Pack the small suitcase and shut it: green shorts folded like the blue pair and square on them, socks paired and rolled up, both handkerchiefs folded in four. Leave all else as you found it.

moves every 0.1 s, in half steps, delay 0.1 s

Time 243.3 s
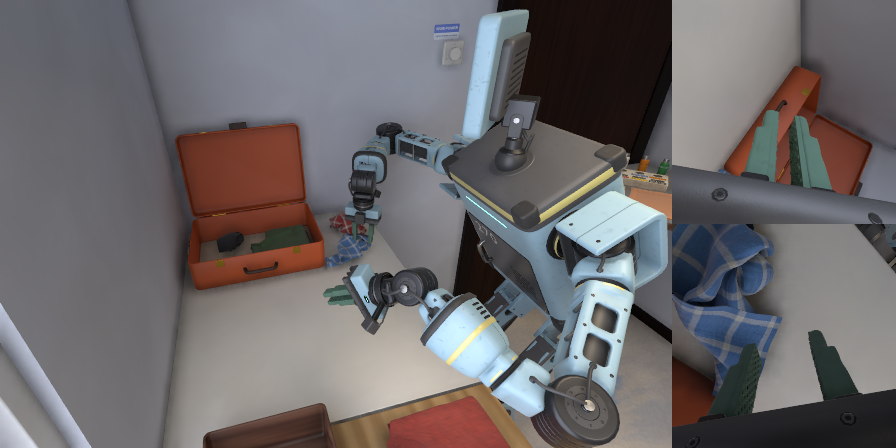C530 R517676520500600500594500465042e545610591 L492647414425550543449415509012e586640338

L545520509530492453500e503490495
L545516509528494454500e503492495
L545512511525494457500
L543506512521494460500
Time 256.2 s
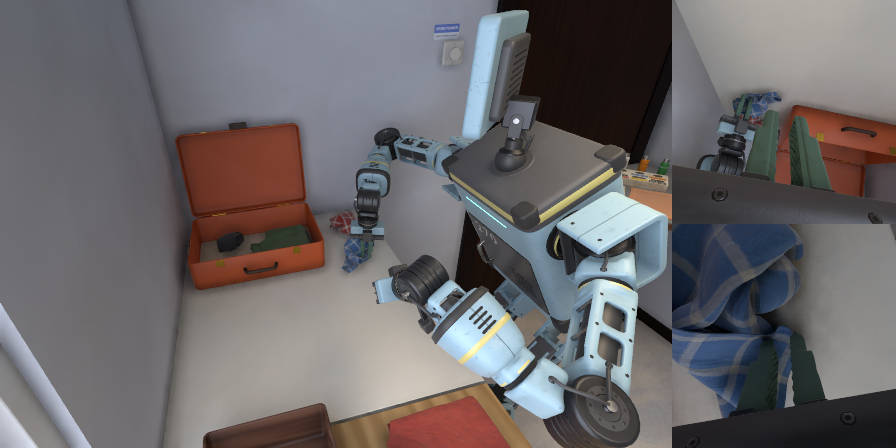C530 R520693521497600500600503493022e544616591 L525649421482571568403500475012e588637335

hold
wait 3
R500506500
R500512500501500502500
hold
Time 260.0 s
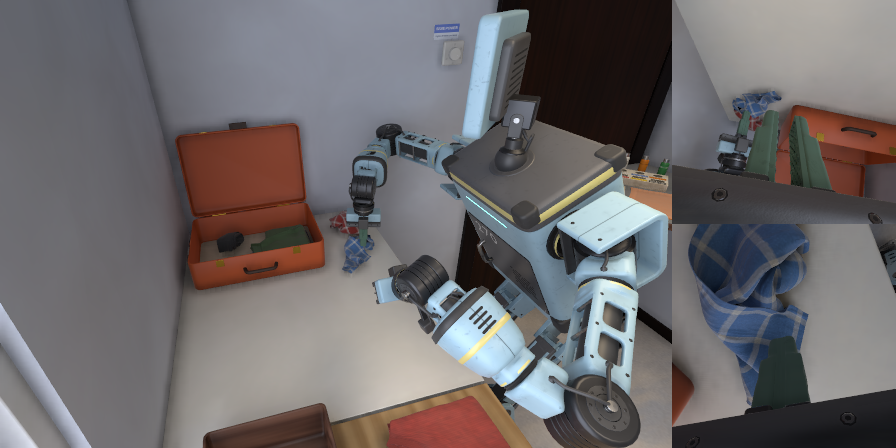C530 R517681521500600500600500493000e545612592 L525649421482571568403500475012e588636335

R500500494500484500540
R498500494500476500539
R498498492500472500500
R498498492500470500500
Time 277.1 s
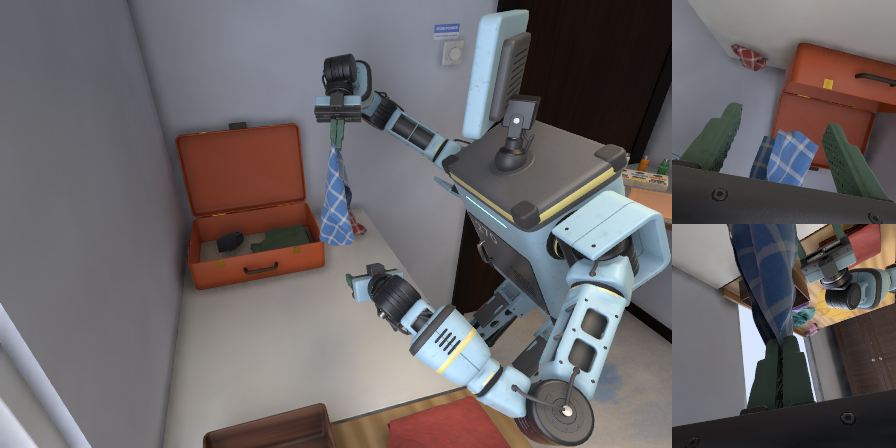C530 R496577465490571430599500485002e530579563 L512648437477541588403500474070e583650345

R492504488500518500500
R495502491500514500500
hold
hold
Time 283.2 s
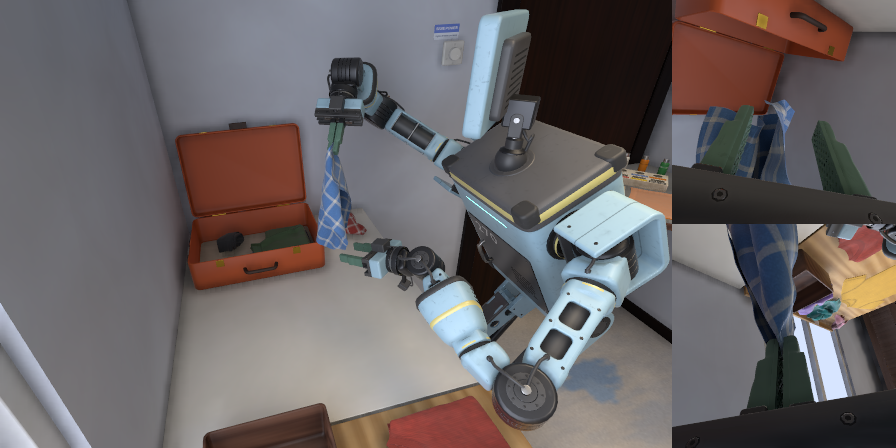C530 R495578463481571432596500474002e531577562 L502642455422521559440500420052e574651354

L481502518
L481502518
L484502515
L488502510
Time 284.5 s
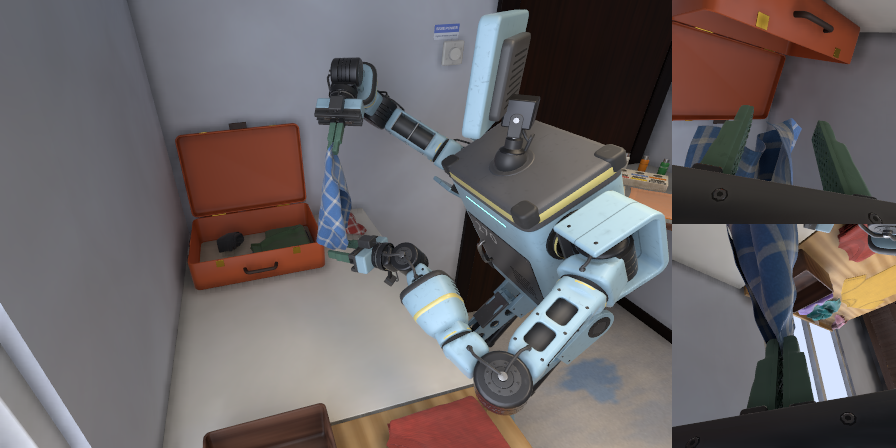C530 R495578462481571432596500474002e531577562 L495643461422521559440500420052e569652361

hold
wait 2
L500500500500500500460
L500500500500500500460
L500500500500500500460
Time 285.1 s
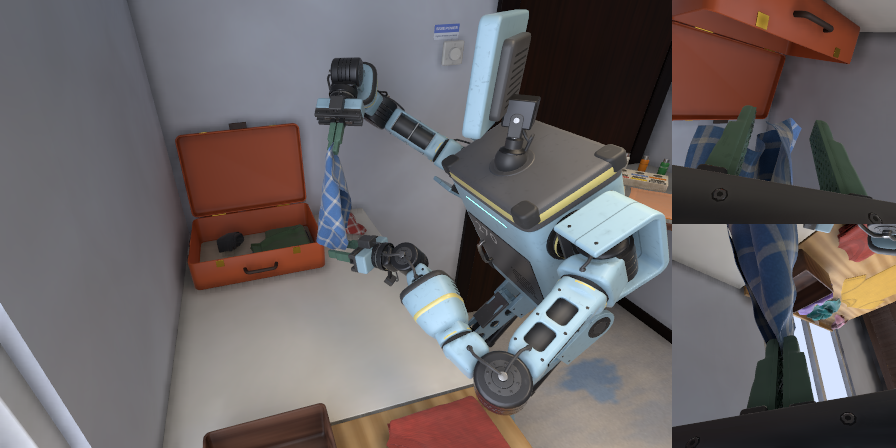C530 R495578463481571432596500474002e531577562 L495643461422521559440500420033e569652361

L500500500500500500467
hold
hold
hold
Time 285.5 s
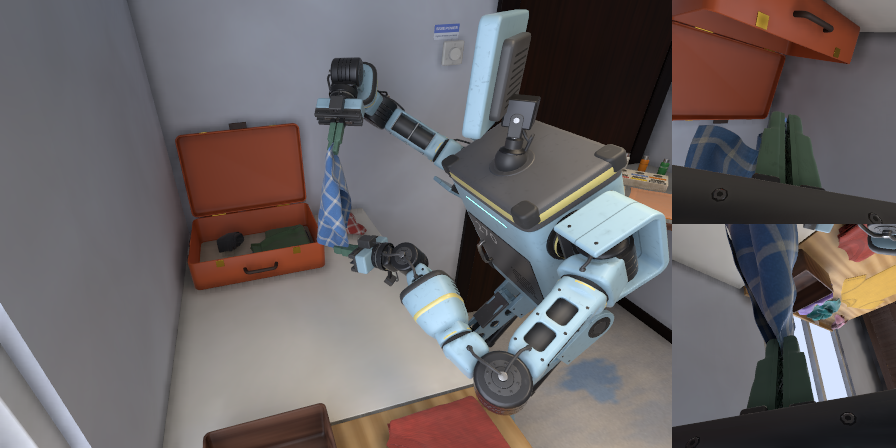C530 R495578463481571432596500474002e531577562 L495643461422521559440500420002e569652361

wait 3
R500502506500498500500 L505494484497506497500
R500506513500494500500 L512486465492512494500
R500510519500488500500 L518478449489516491500e512414429
R499512525500486500500 L522474443488520487500
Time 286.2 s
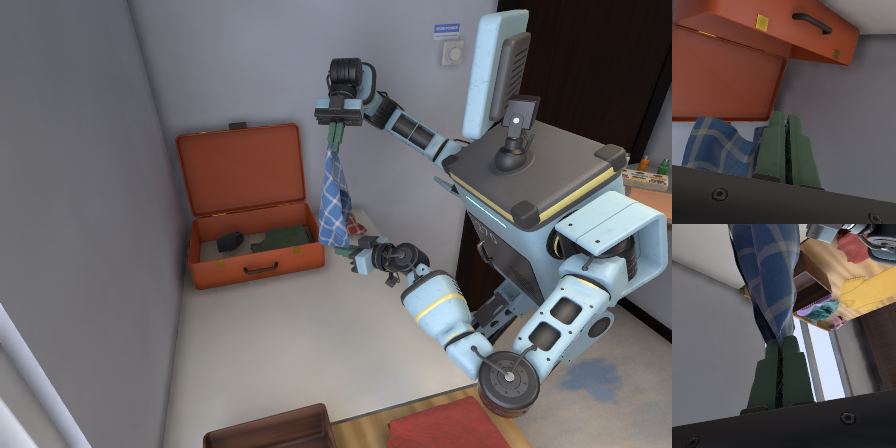C530 R495579464483571431597500477002e531579564 L497641456426525563435499424002e571642352

R498516528500486500500 L522468441485522486500
R500518527500486500500 L522466447485522486500
R500522527500486500500 L517462453488522487500
R498522528500486500500 L515460460488522487500e520428477
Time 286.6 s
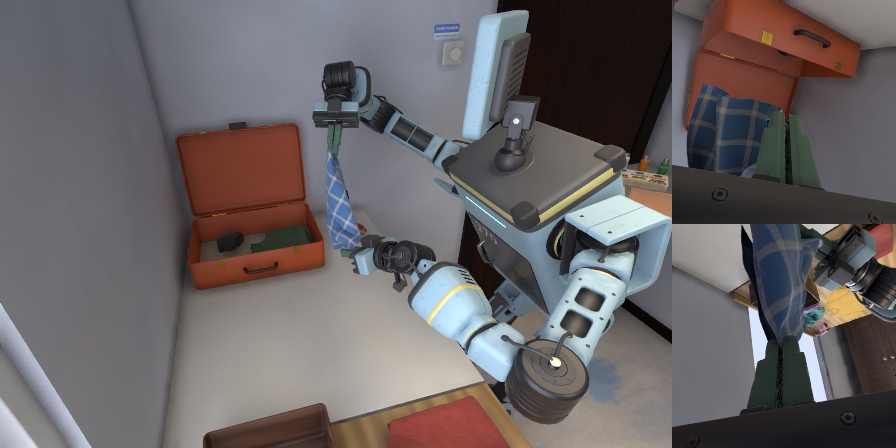C530 R494582470491570430599500487002e531584568 L501635444439539569424498435002e576619340

R498524528500486500500 L515456466485522486500e510458491
R497528532496484499500 L517450472481522485500e500462500
R497534537493484498500 L518444476476520484500
R495540539491484499500e510536533 L516436478475520487500
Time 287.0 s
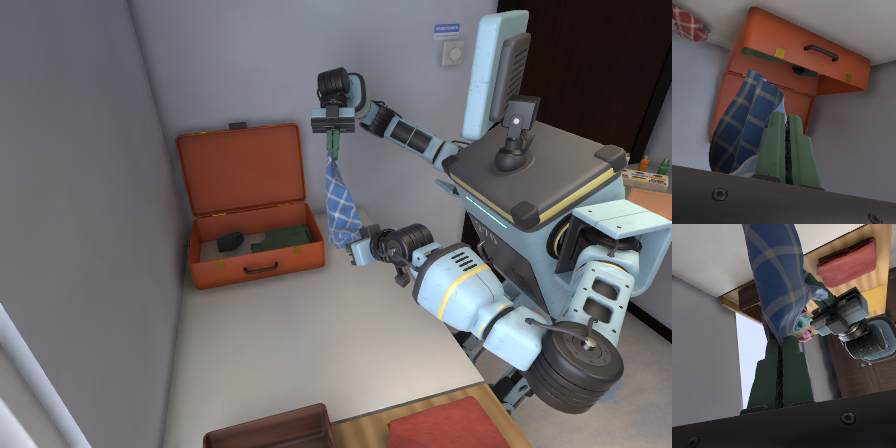C530 R494588477499569428600500498002e531590573 L504625436455553572415499447002e577610340

R497544537492482500500e511532530 L517432480475520487500
R499544532492482500500 L515432481475520487500
R501546523491484499500 L513432488475520487500
R500546515489486499500 L510432493476518489500
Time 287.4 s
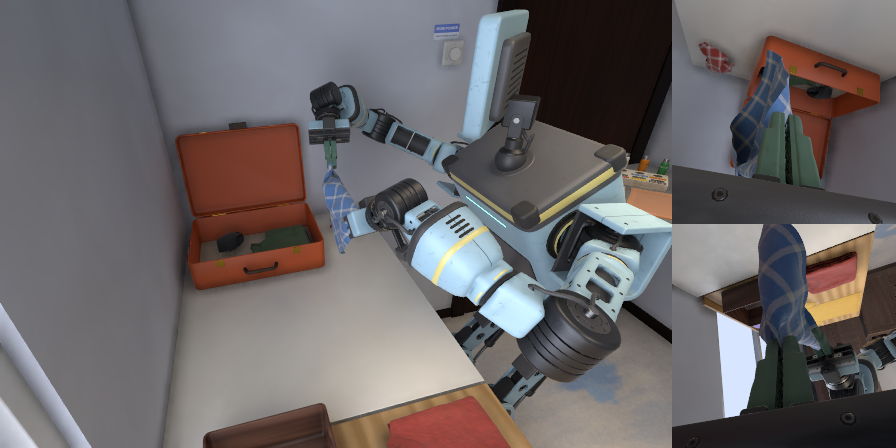C530 R494597484508564424599500511002e534598579 L507610432471570565408499460002e572598346

R502548508487486498500 L508432498478514490500
R505548503487488498500 L506432505479510492500e482434550
R505548496486492496500 L502432512479508494500e482432558
R505546494484492496500 L500432521481508493500e481436567
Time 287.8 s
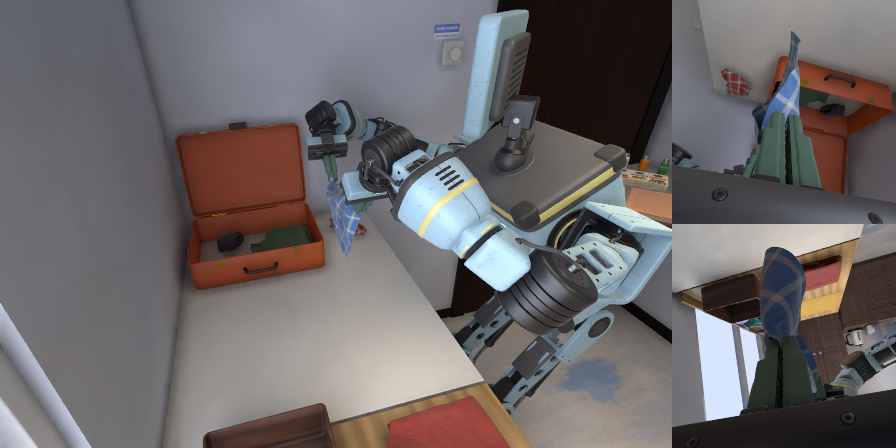C530 R494608485517556419598500520002e535606582 L508595432482581555405500470002e568584357

R505544494485492498500 L499440525484508495500
R502536493489494497500 L497454524486506496500
R503524495493496498500 L497472518491504499500
L498486507
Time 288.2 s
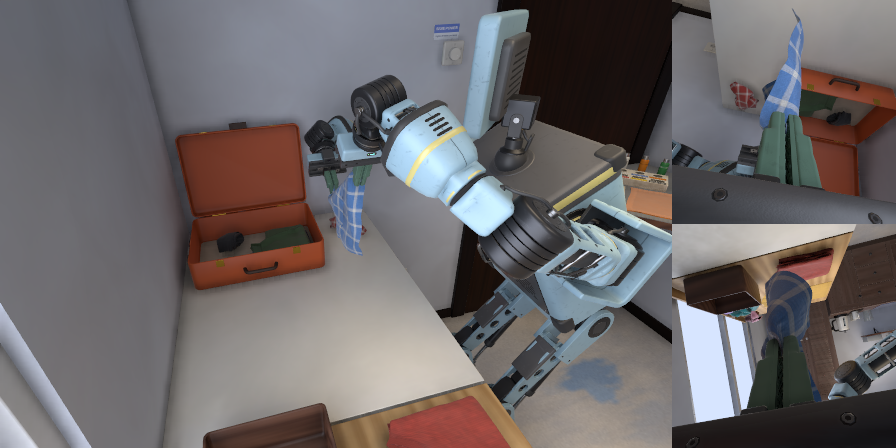C530 R495616484522547415597500525002e536611583 L508584437488588546403500475002e564575370

L500494500500500500500
hold
R500502500
L500500500
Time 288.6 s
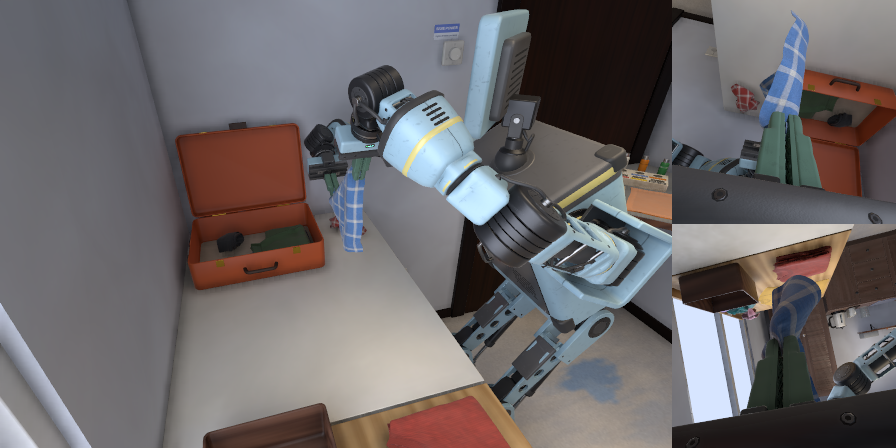C530 R496616483523547414597500525002e536612583 L508583437488588545403500475002e564574370

hold
R500500500
hold
hold
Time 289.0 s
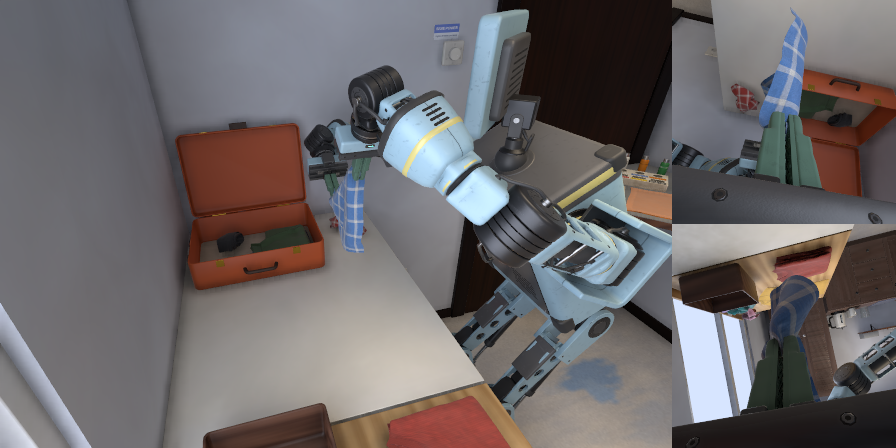C530 R496617483523547415597500525002e536612583 L508583437488588545403500475002e564574370

hold
hold
hold
hold
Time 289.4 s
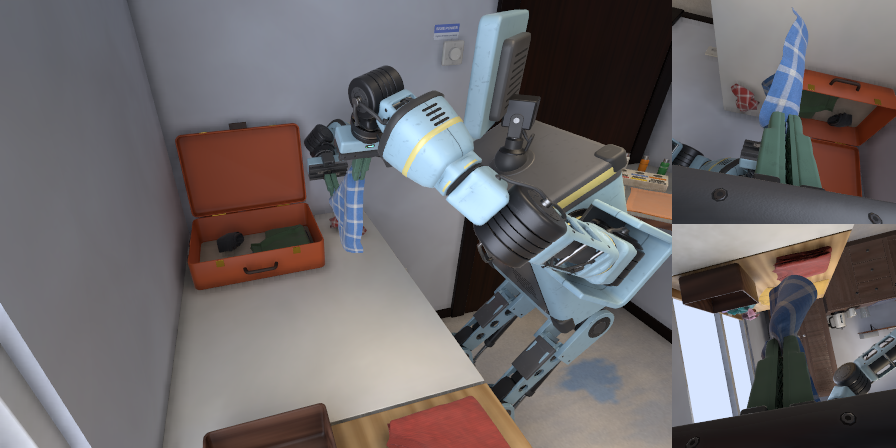C530 R496617483523547415597500525002e536612583 L508583437488588545403500475002e564574370

hold
R500500500500500500540
R500500500500500500540
R501502502500500500540
R501500502500500500540
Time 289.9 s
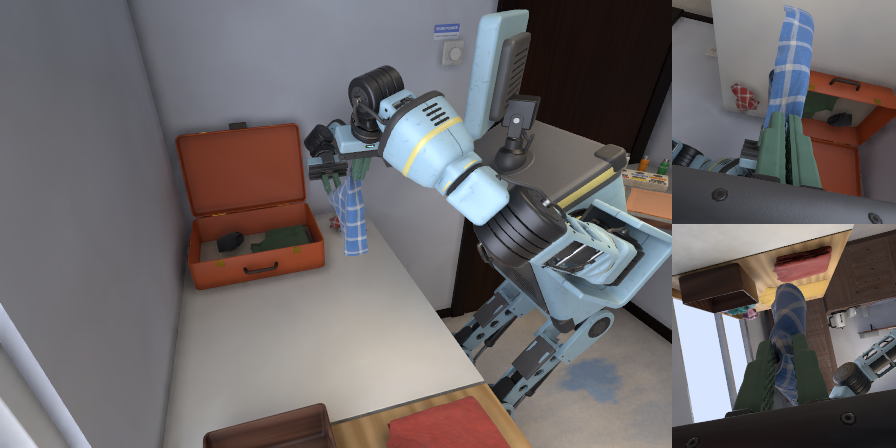C530 R496617483522547414597500525030e536612583 L508583437488588545403500475002e564574370

R500500500500500500529 L500500500
hold
hold
hold
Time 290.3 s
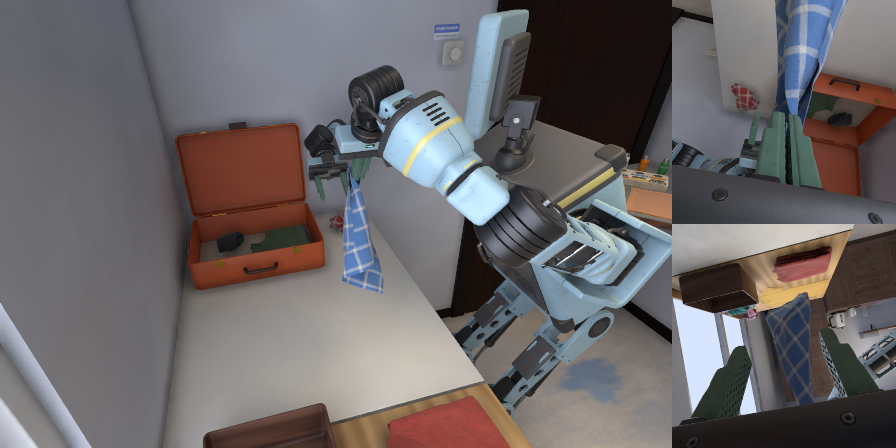C530 R496617483522547414597500525059e536612583 L508583437488588545403500475002e564574370

hold
hold
hold
hold
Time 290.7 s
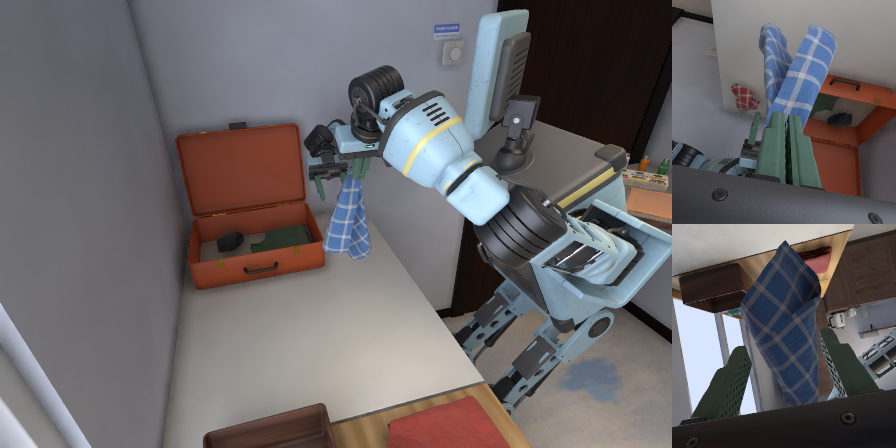C530 R496617483522547414597500525059e536612583 L508583437488588545403500475002e564574370

hold
hold
R498504513
R494512523498500499500
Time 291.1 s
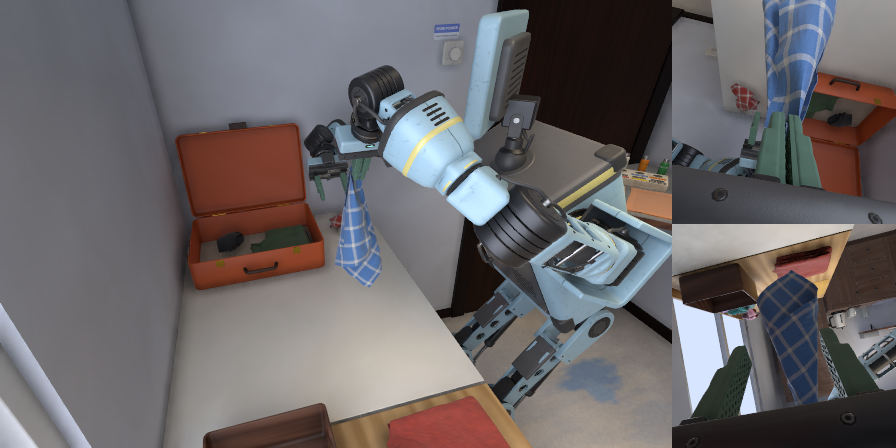C530 R495617484523547414597500525059e536612584 L508583437488588545403500475002e564574370

R498528515493500498500
R504546501493500498500e512516513
R506552486496500499500e506514506
R506552477
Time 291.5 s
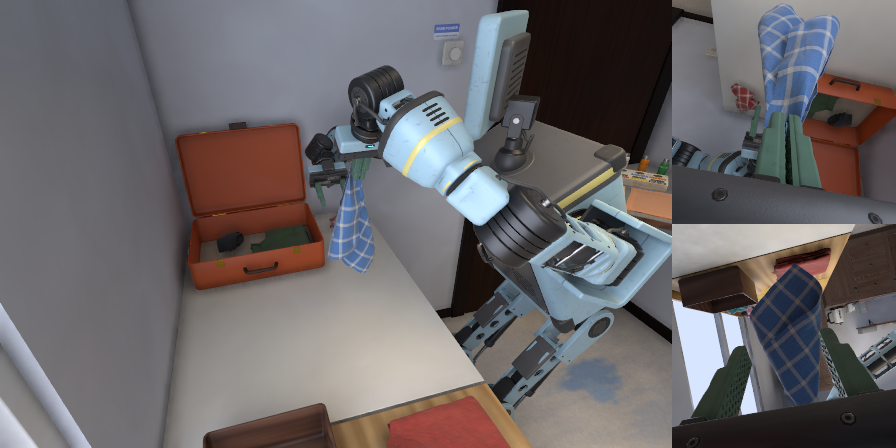C530 R496625485523543413597500525059e538615586 L508583437488588545403500475002e564575370

R508552472498500499500
R508552472
R510552470
R510548470498500501500
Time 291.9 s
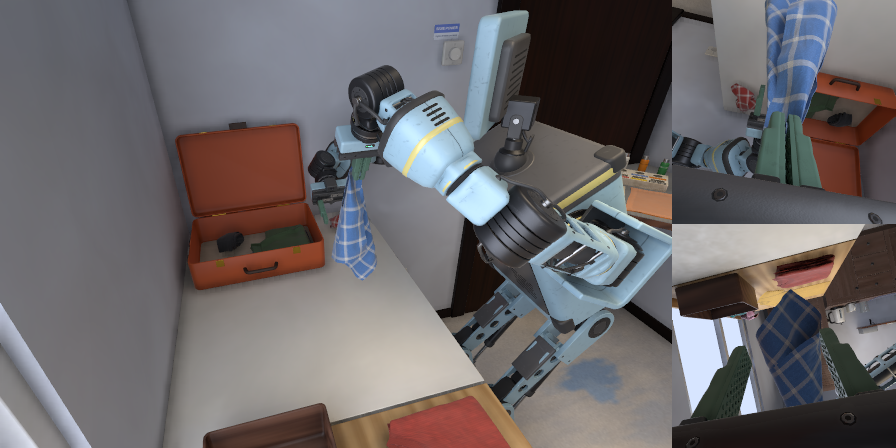C530 R498637479523542412597500525059e537620584 L508583437488588545403500475002e564574370

R508540477
R505528484
R501514491
hold
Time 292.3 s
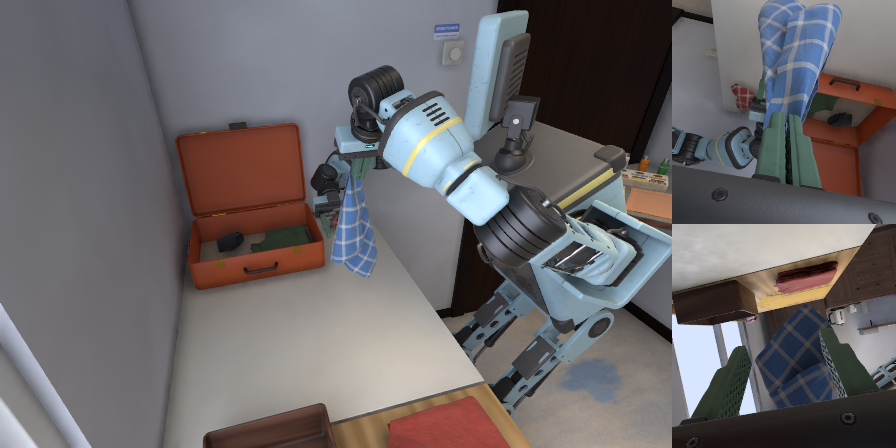C530 R499643475523541412597500525059e536623583 L508583437488588545403500475002e564574370

hold
hold
hold
hold
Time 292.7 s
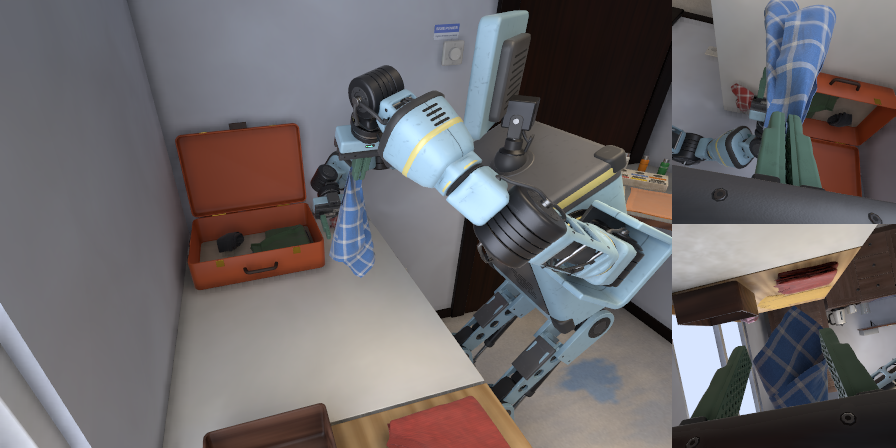C530 R499643475523541412597500525059e536622583 L508583437488588545403500475002e564574370

hold
hold
hold
hold
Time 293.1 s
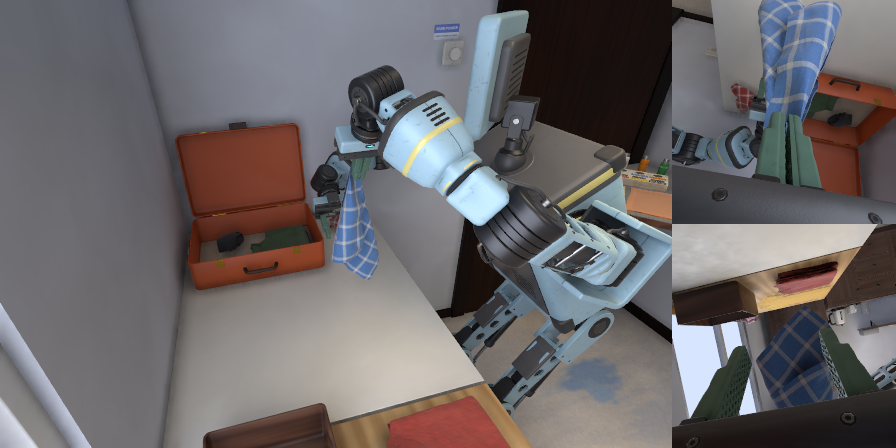C530 R499643475523541412597500525059e536622583 L508583437488588545403500475002e564574370

hold
hold
hold
hold
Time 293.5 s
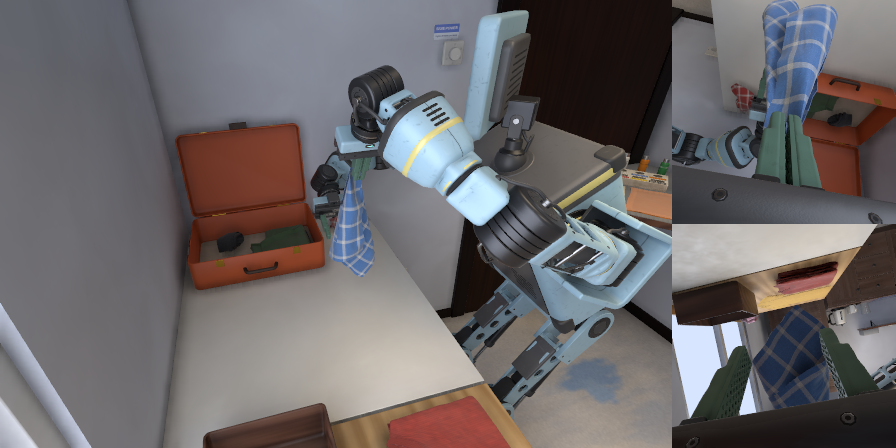C530 R499643475523541412597500525059e536622583 L508583437488588545403500475002e564574370

hold
hold
hold
hold
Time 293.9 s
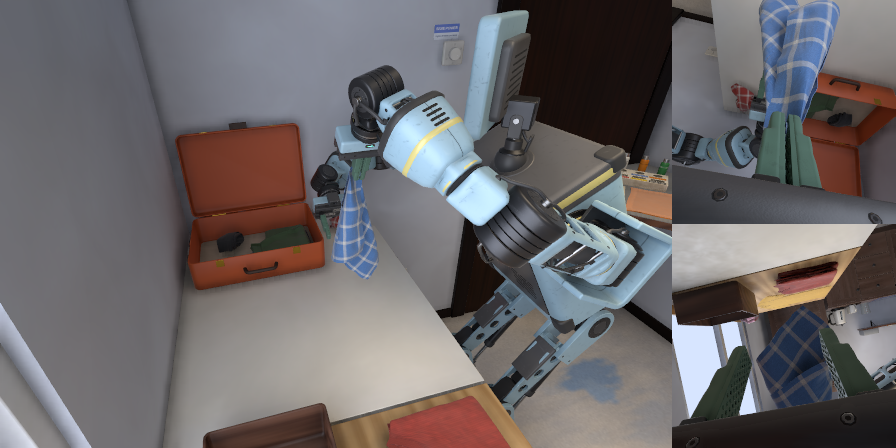C530 R499643475523541412597500525059e536622583 L508583437488588545403500475002e564574370

hold
hold
hold
hold
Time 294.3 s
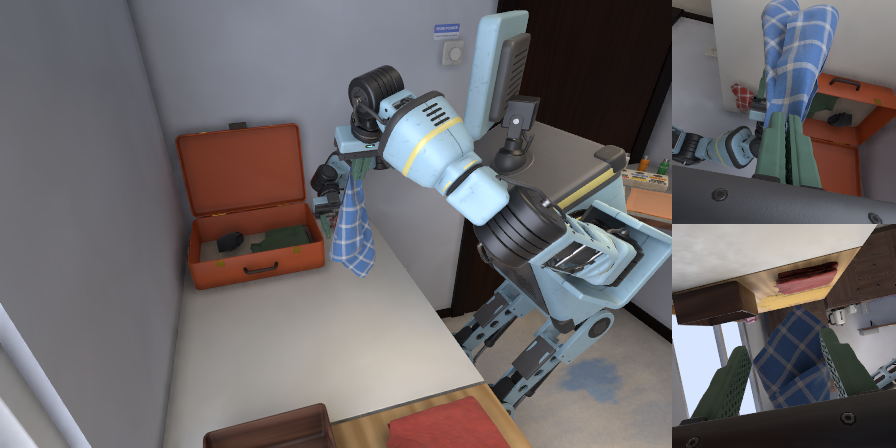C530 R499643475523541412597500525059e536622583 L508583437488588545403500475002e564574370

hold
hold
hold
hold
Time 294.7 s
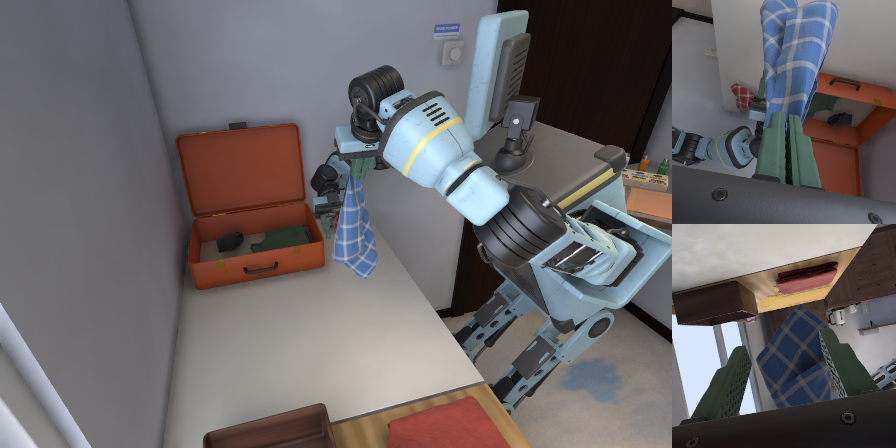C530 R499643475523541412597500525059e536622583 L508583437488588545403500475002e564574370

hold
hold
hold
hold
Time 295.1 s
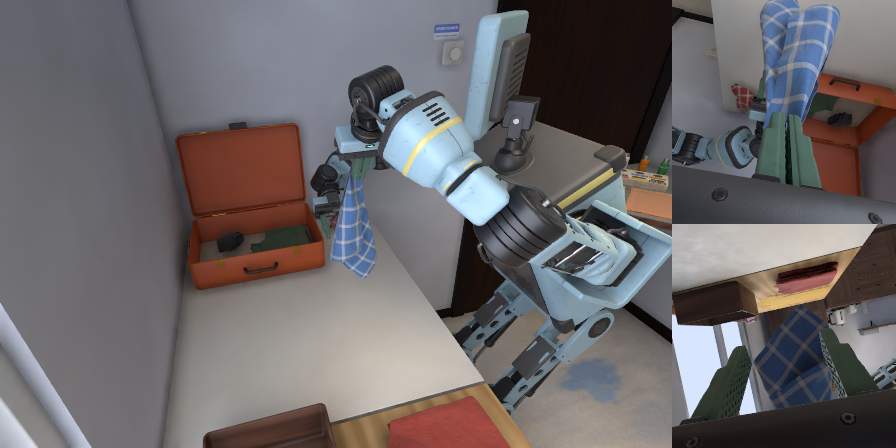C530 R499643475523541412597500525059e536622583 L508583437488588545403500475002e564574370

hold
hold
hold
hold
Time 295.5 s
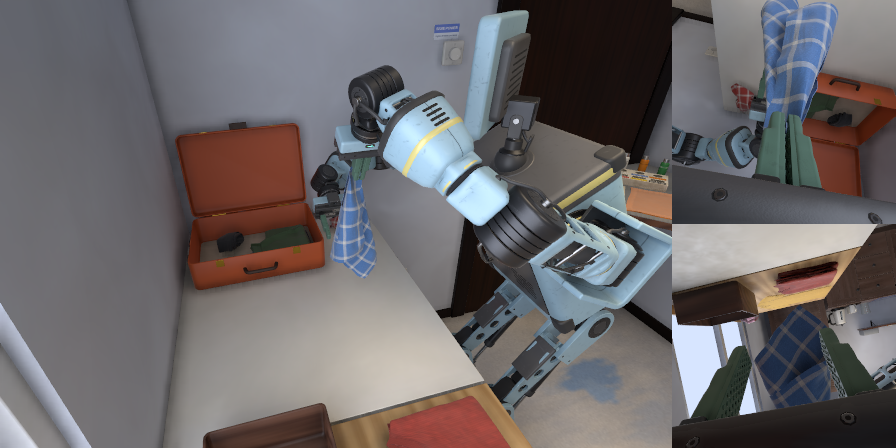C530 R499643475523541412597500525059e536622583 L508583437488588545403500475002e564574370

hold
R512498498500508500530e513490515
R524496497498518501500e525488526
R536494495498526501500e536484537
R542496493499530498500
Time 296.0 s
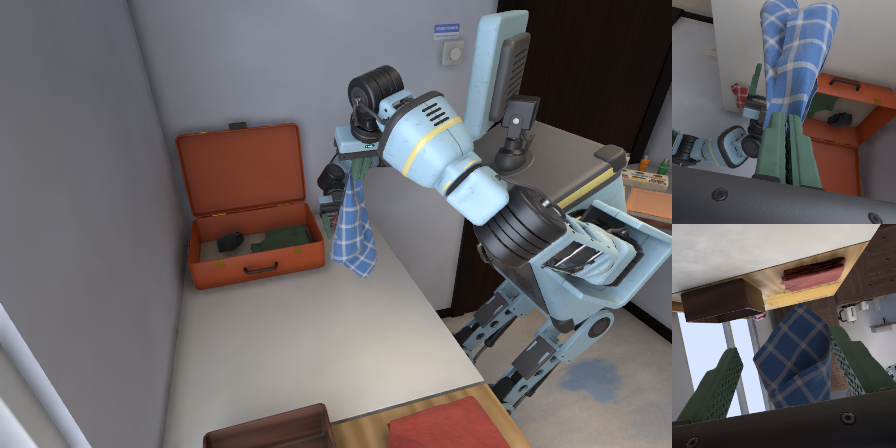C530 R503642474513540409599500514089e541620588 L508583437488588545403500475002e564574370

R544494495498532499500
R543494495498530501500
R539494497498528501500
R532494496498524501500
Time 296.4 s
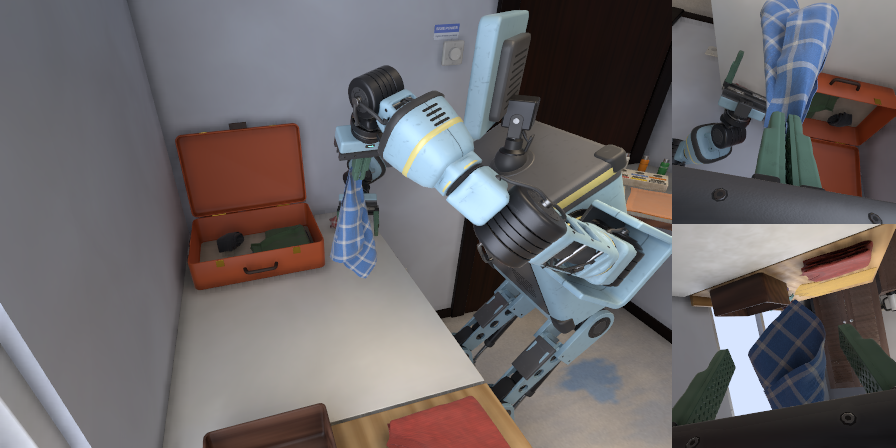C530 R513641473492539408600500491089e549616594 L508583437488588546403500475002e564574370

R530494497500522500500e516478512
R527496498499520498500e513480509
R520496498498516499500e507488504
R510498499e505500503
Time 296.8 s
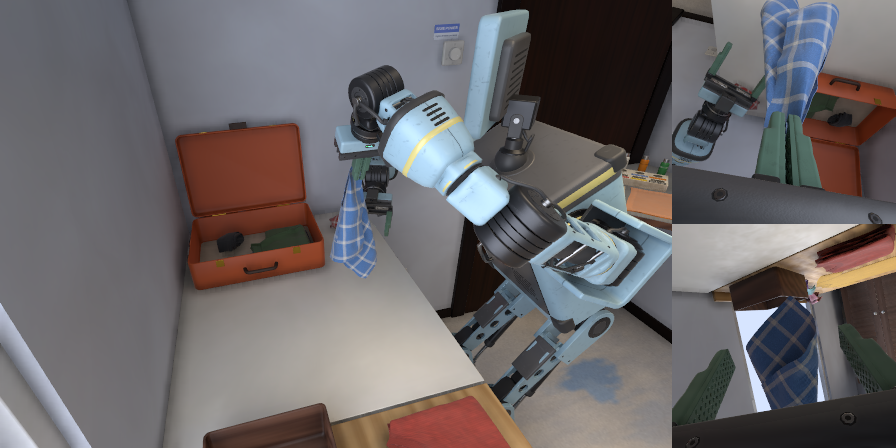C530 R519639473479538410597500478089e552613596 L508583437488588545403500475002e564574370

Re500502500
hold
hold
hold
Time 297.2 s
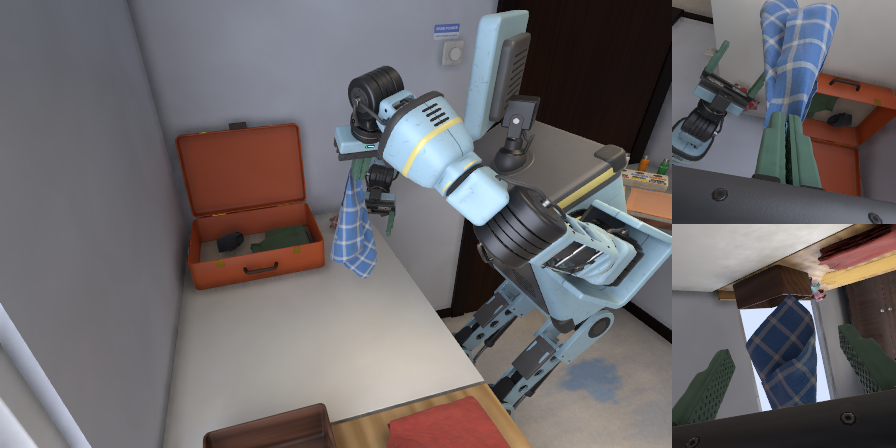C530 R519639473479538410597500477089e552613597 L508583437488588545403500475002e564574370

hold
hold
R496500499500498500490 L499502498497504503500
R493502498 L497502497492510509500
R489504499500496500500 L497502497489516512500
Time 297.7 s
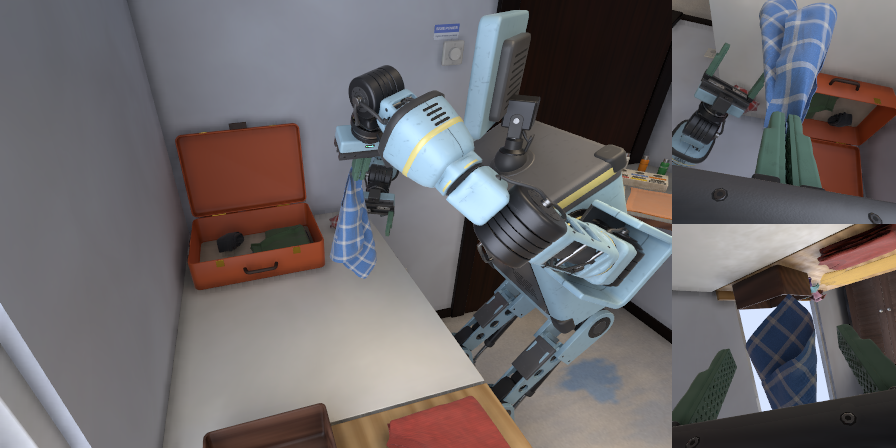C530 R518639473479538410597500478079e551613596 L508583437487589544402497478002e564574370

R487504500500494500500 L496502495485518513500
R485504500500494500500 L496504495484518515500
R487504500500494500500 L496504495486520515500
R487504498500494500500 L496504493486520515500
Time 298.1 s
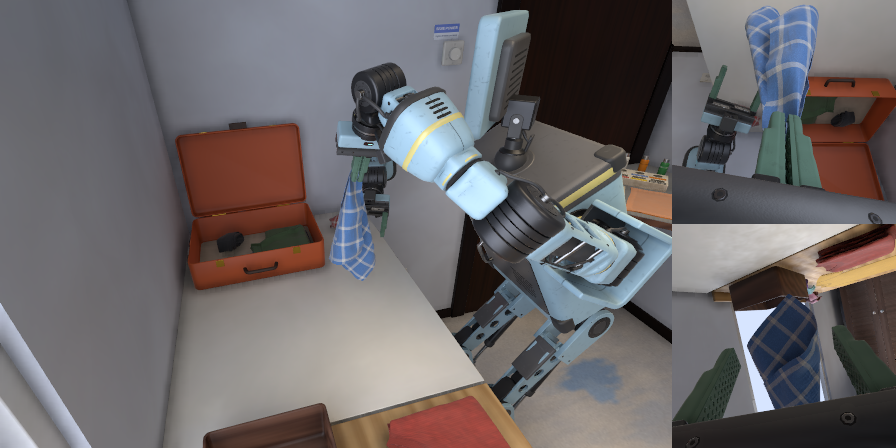C530 R515640473483538409598500482079e550613595 L507584436483592536401485493002e564573372

R487502498500494500500 L494504494486518515500e506490500
R487504498502494499500 L494504495486518515500
R487504498502494501500 L496502495486520515500
R487504498500494500500 L496502495484520515500
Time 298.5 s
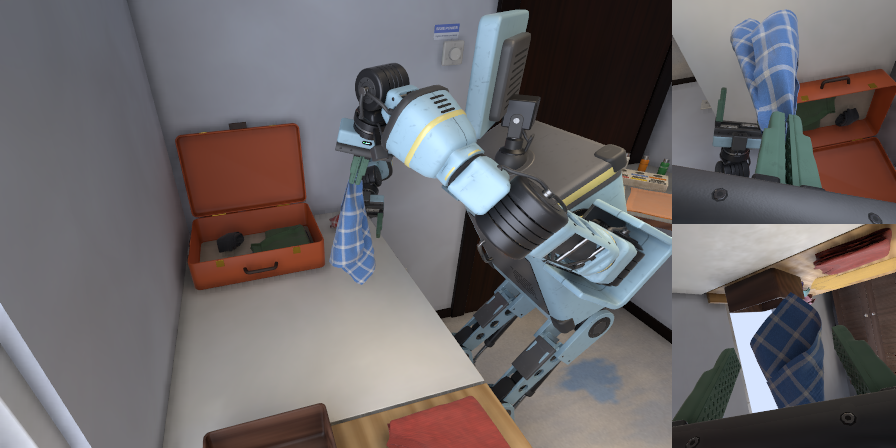C530 R512641472487539409599500486079e548613594 L506584435478593529404474510002e565572372

R487504498500494500500 L494502494484518515500
R487502498500494500500 L494504495486518515500
R487502498500494500500 L494504495486520515500
R489502497500494500500 L494504495486520515500
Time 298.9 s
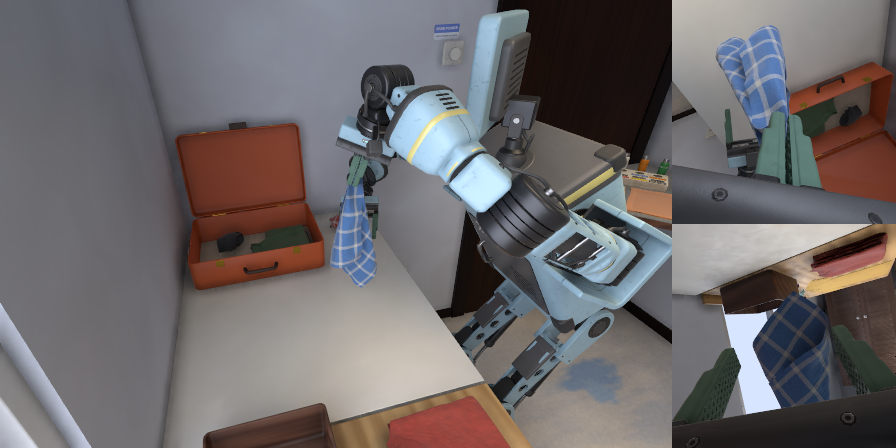C530 R509642472492538408600500491079e546615592 L505585434471593522410465526002e566571372

R489504497500494500500 L494502495486520515500
R489504497500494500500 L494502494486518515500
R488504495500494500500 L494502495486518515500
R486502496500494500500 L494504495484520515500
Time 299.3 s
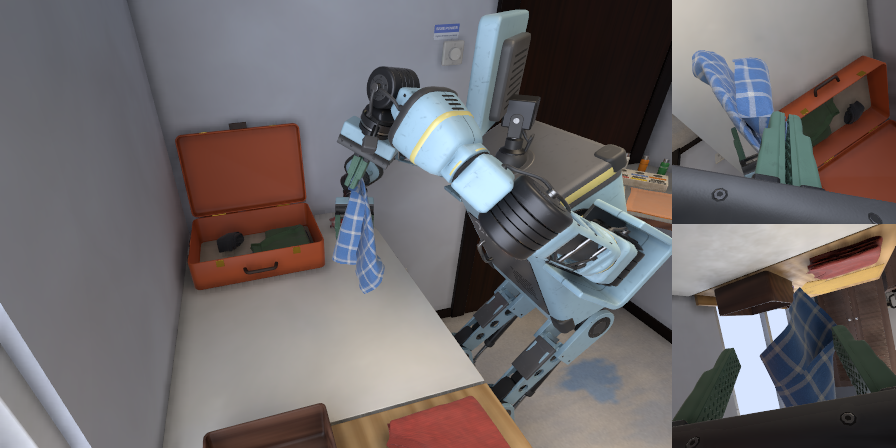C530 R507642471496538408600500495079e544617591 L503586433463591517419460543002e566571370

R489502497502494499500 L494504495484520515500
R486502496502494499500 L494504495483518512500e506492498
R486504496500494500500 L496502493480516508500
R488504495500494500500 L496502493479516506500
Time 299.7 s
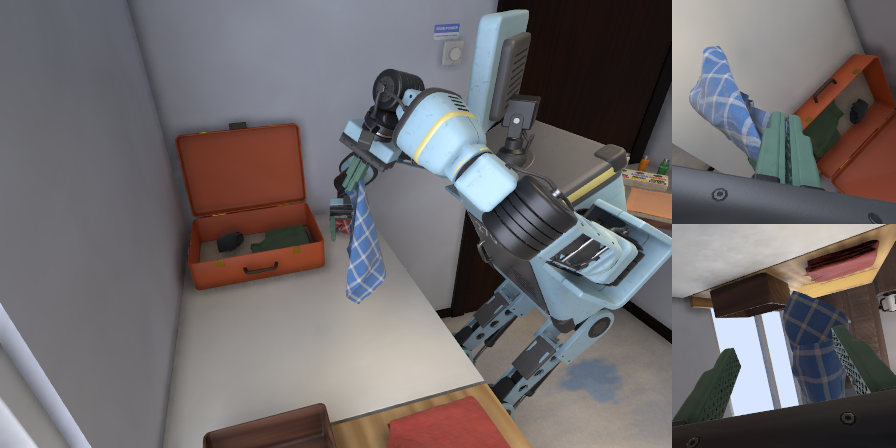C530 R504643470500539408600500500079e541618588 L502586431457590510430460559002e567570370

R488502495500496500500 L494504495478516509500
R488502493500496500500 L494504495478518509500
R488504493500494500500e485496486 L496502493478518509500
R488504493500494500500e485500484 L496502493479516506500
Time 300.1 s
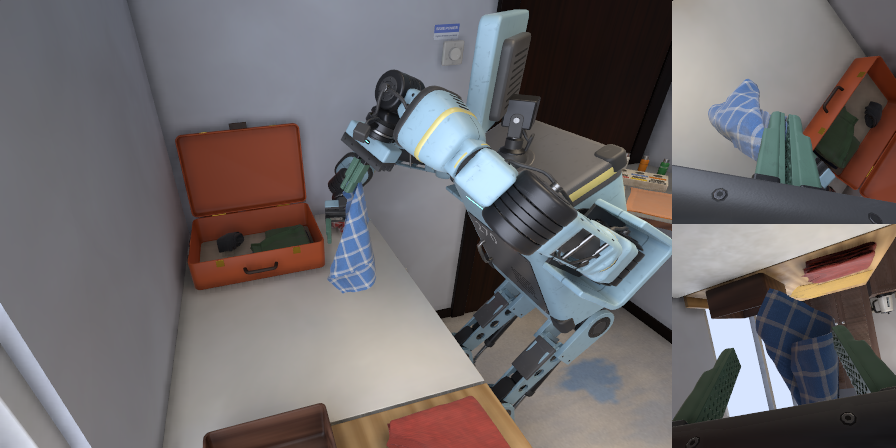C530 R501644469504539408600500504079e538618586 L501587430452588501441467573002e567569371

R488502493502494501500e488500489 L494504495479516506500
R488502493502494501500 L494504495480516508500
R488502493500494500500 L494504495478516509500
R489502493500494500500 L494502494478516509500
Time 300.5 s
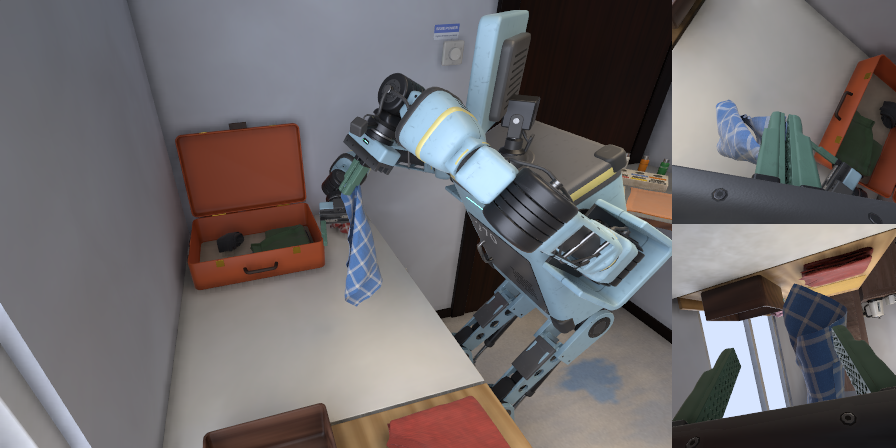C530 R499644467508540409600500509079e535619583 L500588429447584493452476584002e568568372

R489502491500494500500 L494502495477518507500
R489502491500494500500 L494502494479518506500
R489502491500494500500 L494502494480516508500
R489502491502496499500 L494504495480516508500
